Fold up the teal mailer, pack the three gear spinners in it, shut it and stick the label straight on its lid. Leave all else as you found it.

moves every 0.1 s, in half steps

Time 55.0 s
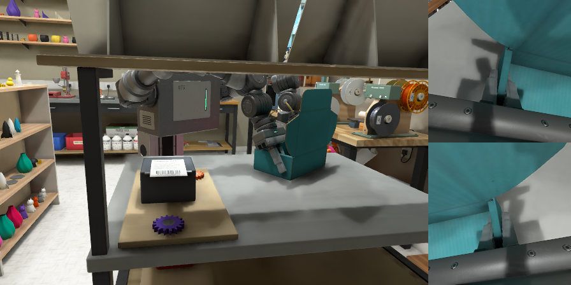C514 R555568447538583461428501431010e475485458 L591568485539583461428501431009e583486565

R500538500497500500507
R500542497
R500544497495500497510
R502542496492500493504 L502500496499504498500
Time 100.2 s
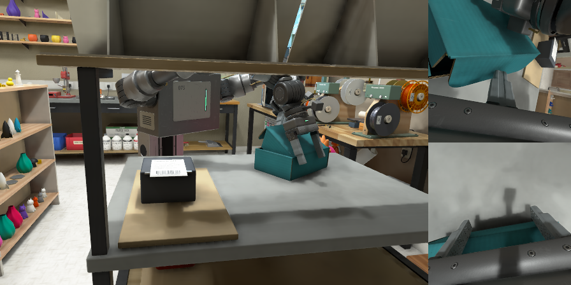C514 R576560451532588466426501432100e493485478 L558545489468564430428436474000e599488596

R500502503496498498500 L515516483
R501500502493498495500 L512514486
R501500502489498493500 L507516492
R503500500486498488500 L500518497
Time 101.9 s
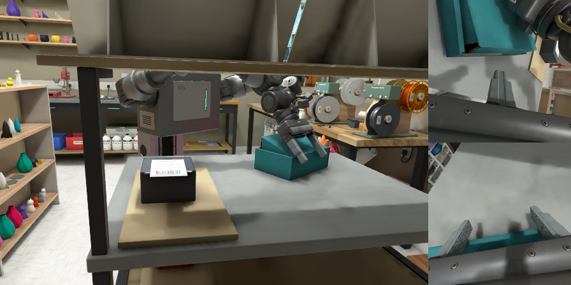C514 R577558450549568445425500434100e490482476 L562546504469564430428436473000e602489611

R503496495470500472500e503518490 Le498494514
R502498493472500474500
R501498494474500477500e508526494
R503496498481500482500
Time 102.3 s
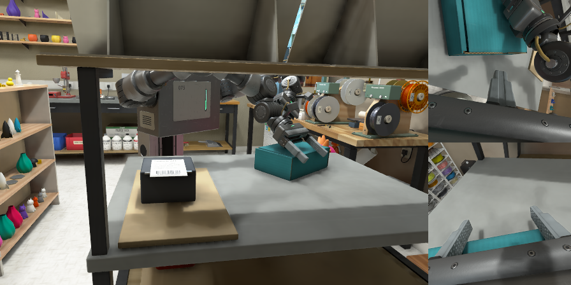C514 R577557449558549435425500434100e491485475 L562546504469564430428436473000e602489612

R502498499488500489500e504520492
R502500499492498493500 L500500500
hold
hold
R500504497499500498500
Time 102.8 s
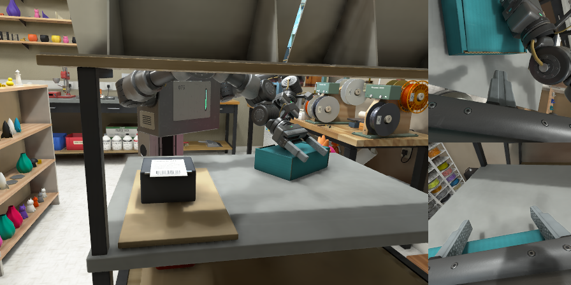C514 R577556449560544433425500433100e491488473 L562545505469564430428436473000e602489612

R500502497500500500460
R502488496504500505460
R502470496509500508460
R502448499514500512460
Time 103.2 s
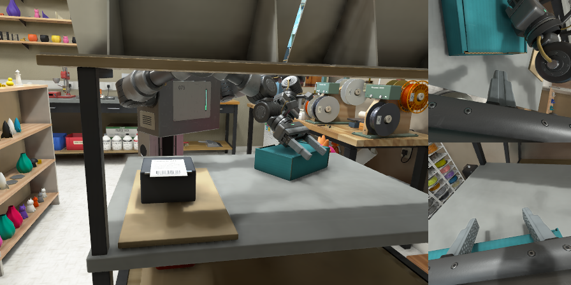C514 R578554449558549435425500433068e490485473 L562546504468564430428436473000e602489612

R492442499517500512500
R450462499521498501500
R405492496523496487500
R375504485524496478500e371478399
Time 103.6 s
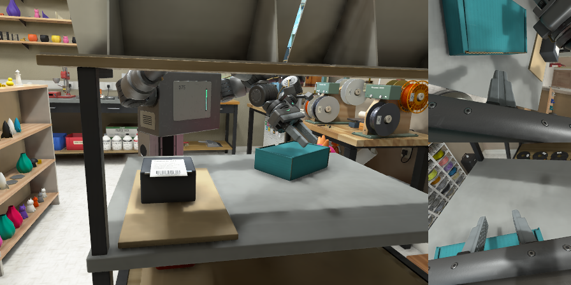C514 R569547449558558443426508433042e479478465 L563546505468564430428436473000e602489612

R369504471524494476500e351492396
R375496462525494477485
R380494455525494477500 L503500500500504497500
R385490446524496478500 L508498488499522486500
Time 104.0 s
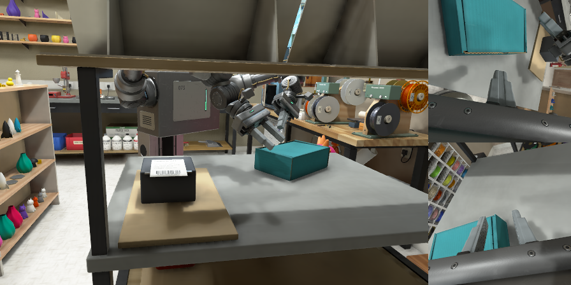C514 R544546442570556455432531434042e447479446 L562546504468564430428436474000e602489612

R386490437524496478500 L516496475498542471500
R390486432524494478500e301566462 L519494469497554464500
R391486428524494478500 L522494470498556463500
R395482426522494480500 L520494471498556463500
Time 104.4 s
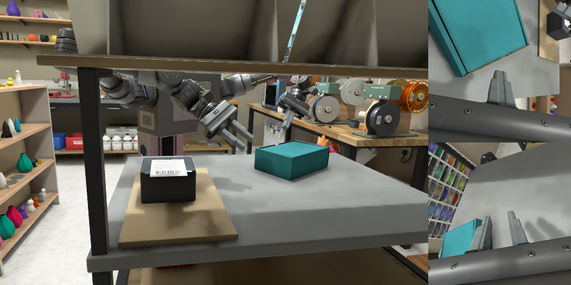C514 R522544429579551466440551438027e408492437 L566545499462571441411454502000e599484604

R398482423523494481500 L522496470497556461500
R402484419523494481500 L522494470497556461500e458452428
R404484418525494480500 L522496470500556462500
R405486417525492480500 L522494470500556462500
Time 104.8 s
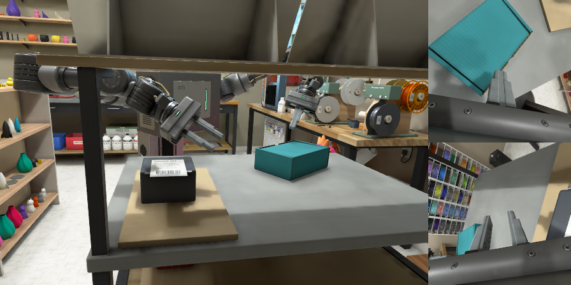C514 R502540413586545477450568446027e381505442 L570544493461581455410478538000e591476590

R404488415528492480500 L522494470497556461500
R407492416529492482500 L522494470497556461500
R410494416531490481500 L522496473497552464500
R408504417535488480500 L513498482500536477500e465490456
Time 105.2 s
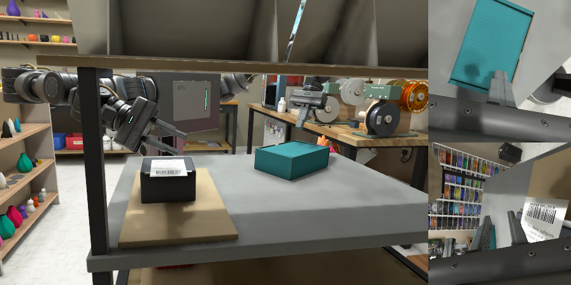C514 R483538396593536490463583458027e370512447 L575542487469589468429501570000e580469575

R410514419541488478500 Le488502482
R422528437544486478500
R435542457543484481500
R452554482542482485500
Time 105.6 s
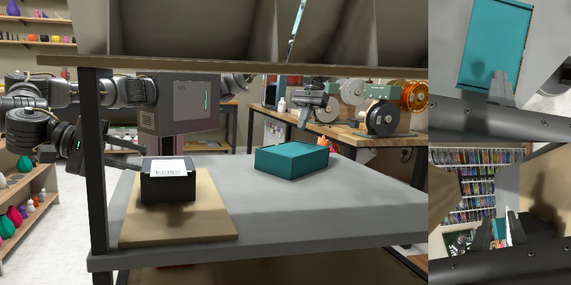C514 R466543383597522508480596482027e374517444 L575542486470591470434503575000e578469573

R467558501537484488500
R483544508522490493500
hold
R501500504
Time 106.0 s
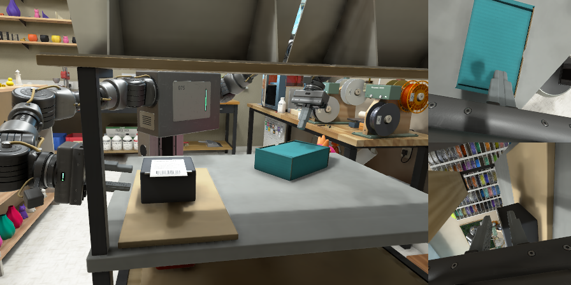C514 R461552383597514518486599497027e378526442 L575542486470591470434503575000e578469573

R502496503500500500500
hold
hold
hold
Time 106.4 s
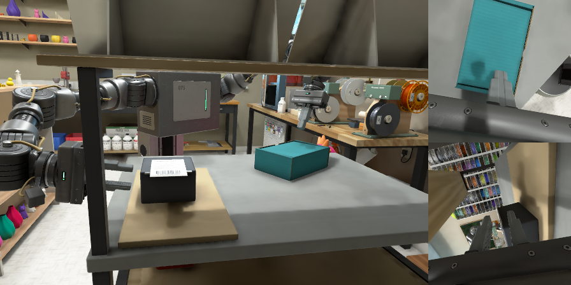C514 R462552383597514518486599497027e378526442 L575542486470591470434503575000e578469573

L498498501
hold
hold
hold
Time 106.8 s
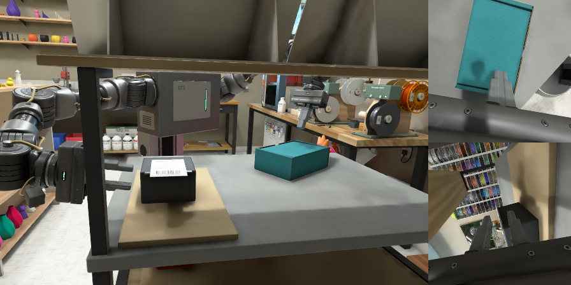C514 R462552383597514518486599497027e378526442 L575542486470591470434503575000e578469573

R528504513
R554506523
R563504524
R551502516500500500473
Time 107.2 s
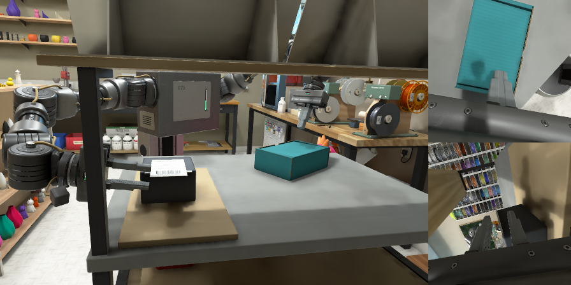C514 R471553387597514518486599497027e380526442 L575542486470591470433503575000e578469573

R529498508
R511496501
R500494500
R500492500
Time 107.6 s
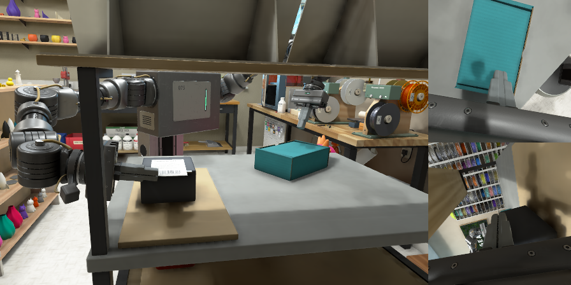C514 R474551387597514518487599497000e381525441 L575542486470591470434503575000e578469573

R498496501
R498488501
R498466501
R498442501e494468499 L500500503499500498500
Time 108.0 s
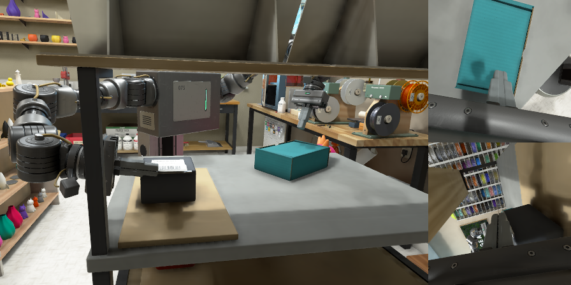C514 R474547387597514518487599498000e380524441 L575542486470591470433503575000e578469573

R499430498
R500434500
R500458500
R500482500
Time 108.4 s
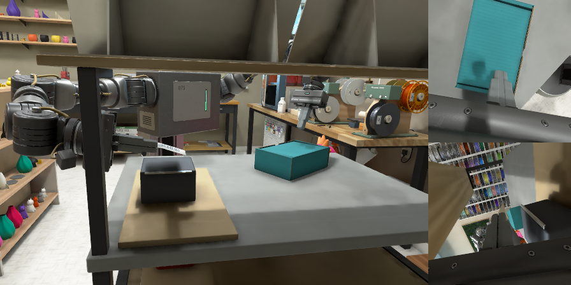C514 R474536387597514518486599497000e379518442 L575542486471591470434504575000e578469573

hold
hold
hold
L500498500
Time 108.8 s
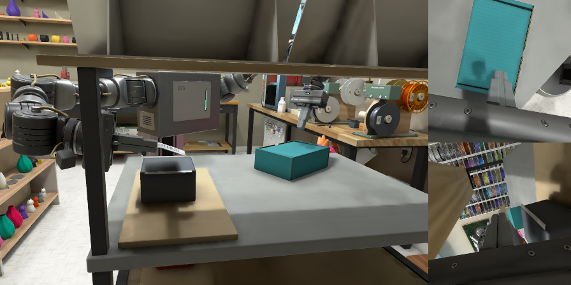C514 R474536387597514518486599497000e379518442 L575542486471591470434504575000e578469573

hold
R498498501
hold
hold
hold
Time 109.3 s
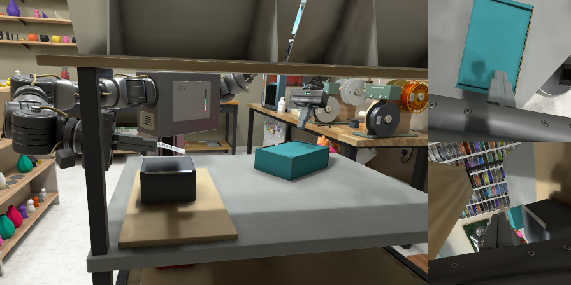C514 R473536387597514518486599497000e379518442 L575542486471591470434504575000e578469573

R535498528500494500500
R573498557498488501500
R602496577498484501500
R609496582498482501500
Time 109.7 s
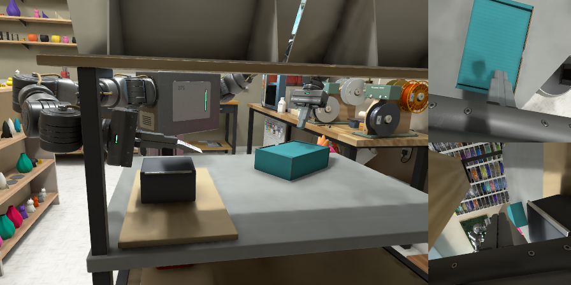C514 R485536396596514525486599496000e382517440 L575542486471591470434504575000e578469573

R609498585498482501500
R607500583498482501500
R609500585498482501500e566490480
R609500585498482501500e578488479
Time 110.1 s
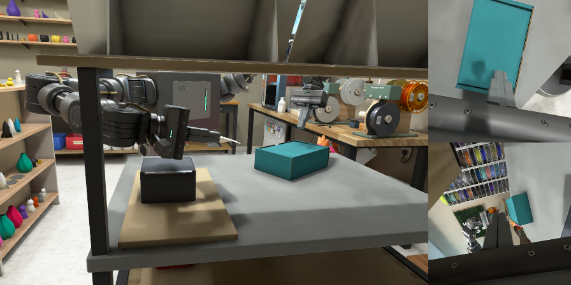C514 R507536413592515536486599493000e394516436 L575542486471591470434504575000e578468573

R609502585500482500500e585490481
R609506585500480500500e594498484
R610506584500482500500
R607508583500482500500 L500500500
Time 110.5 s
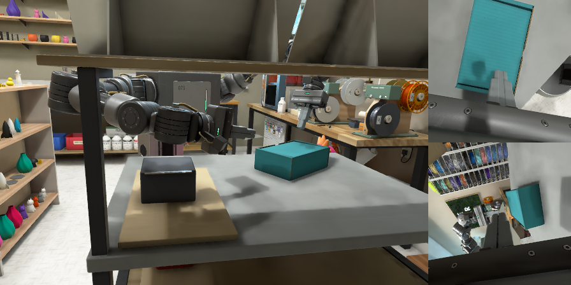C514 R530537429586516548487599491000e412515433 L575542486471591470434504575000e578469573

R607510583502482499500
R607512583502482499500
R606512582503482500500
R604512579503484500500
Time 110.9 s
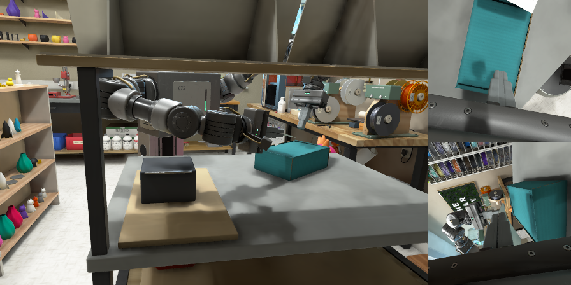C514 R551539446579515559488599491000e434517434 L575542486471591470434504575000e578469573

R593510572502486499500
R573510557502488499500
R543504535
hold
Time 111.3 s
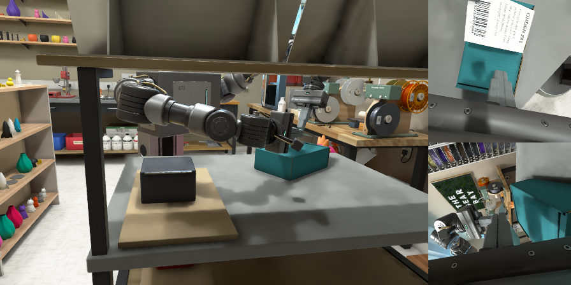C514 R567541457574514566490599491000e451521438 L575542486471591470434504575000e578469573

hold
hold
hold
hold
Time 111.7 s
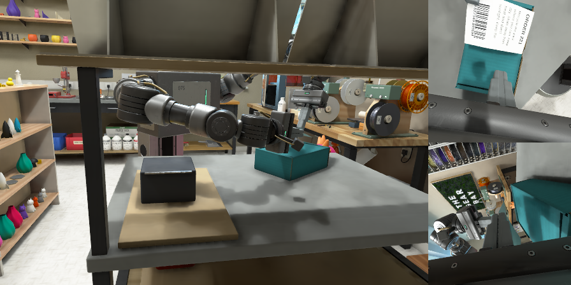C514 R567541457574514566490599491000e451521438 L575542486471591470434504575000e578469573

hold
hold
L501498502
hold
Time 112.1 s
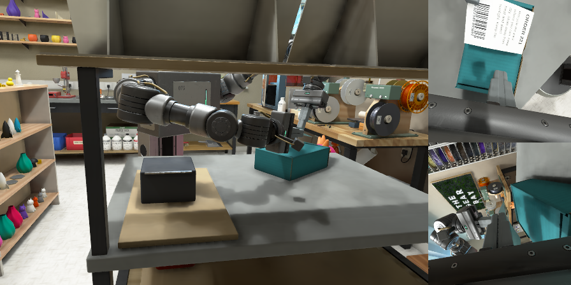C514 R567541457574514566490599491000e451521438 L575542486471591470434504575000e578469573

L501500502
hold
hold
R500526500500502500500
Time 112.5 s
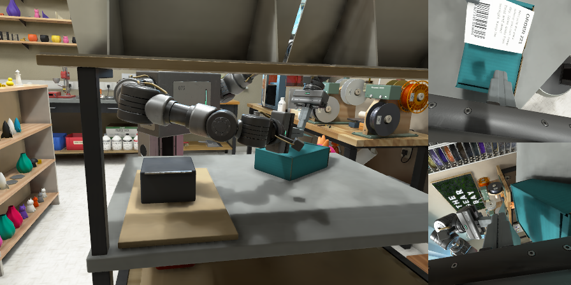C514 R567541457574514566490599491000e451521438 L575542486471591470434504575000e578469573

R502548499 L492502496
R502556496500502500500 L455518485
R503542495 L415538471500498500500
R500524497 L408548458
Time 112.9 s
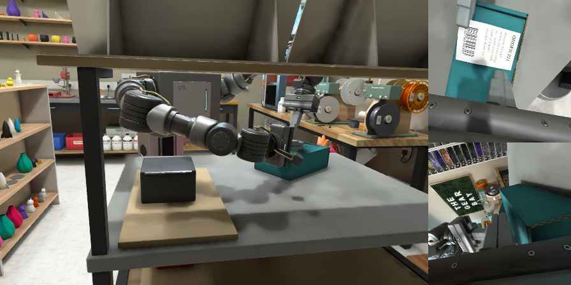C514 R567551457575514565490599491000e452526438 L564547482471591469433504574000e577470571

L425548455
L457540468
R501498502 L479532483
L496522495
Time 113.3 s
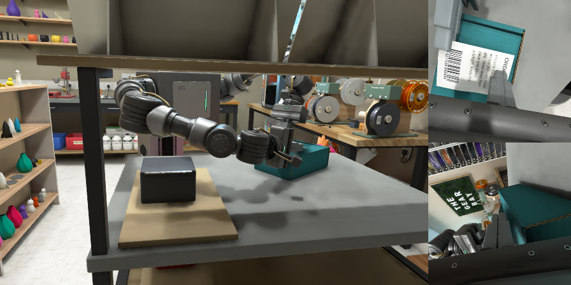C514 R567551457575514565490599491000e452527439 L556555476471591469433504574000e574475563

L500516500
L501508502
hold
hold
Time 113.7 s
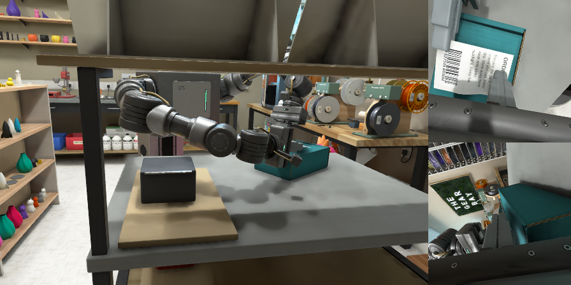C514 R567551457575514565490599491000e452527439 L556555476471590469433504574000e575475563

hold
hold
hold
hold
R503500498
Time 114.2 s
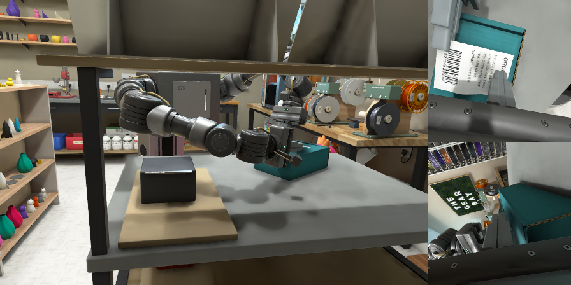C514 R567551457575514565490599491000e452527439 L556555476471590469433504574000e575476563

hold
hold
R502500499
hold
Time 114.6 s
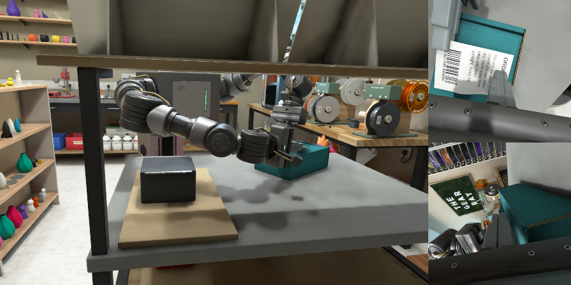C514 R567551457575514565490599491000e452527439 L556555476471590469433504574000e575476563

hold
R502500499500502500513
R502498499 L501506502
hold
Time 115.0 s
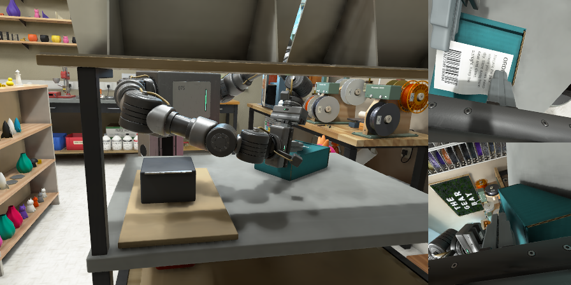C514 R567551457575514565490599491008e452526439 L556556477471590469433504574000e575476563

R503498500500500500500
R503498498
R508498494
R519500485
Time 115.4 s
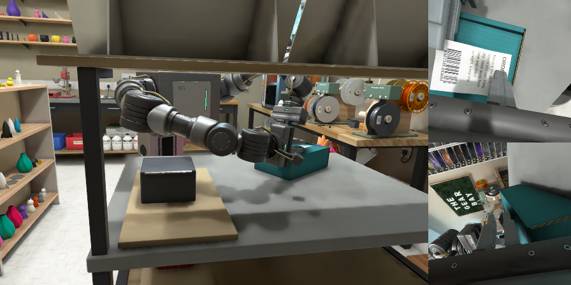C514 R568550456575514565490599491013e453526439 L556556477471591469433504574000e575476563

R530502476498500501500
R534504473495498507500
R533506474490498510500
R522516483488498514500
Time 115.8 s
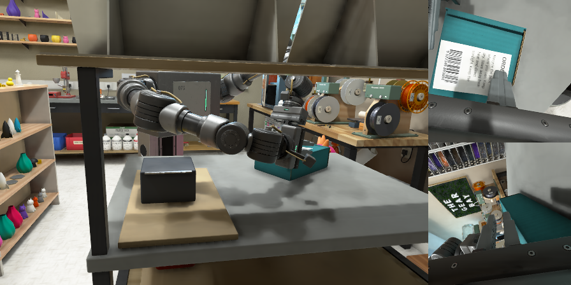C514 R574551451574519565486598488013e462525443 L556556477471591469433504574000e575476563

R509530493488498514500 L500502500
R498530501492498509500 L502494499
R494524505 L505486493
R494512505498500501500 L519484469
